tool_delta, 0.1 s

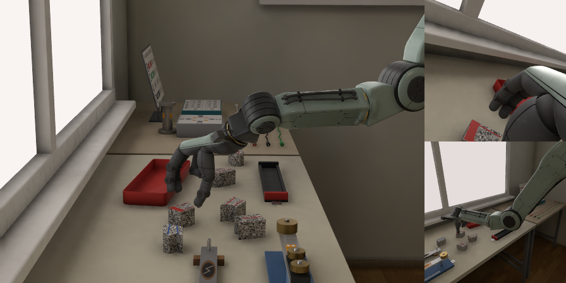R -54 469 1505, -26 97 2, -68 -19 71, 60, tips 19 17 148, 30 96 150, 8 96 150, -14 48 80. Base. Camera 544, 0 23 97, 100 -1 0

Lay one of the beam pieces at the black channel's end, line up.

R498500526500500500499t500500500m500500500r500499499
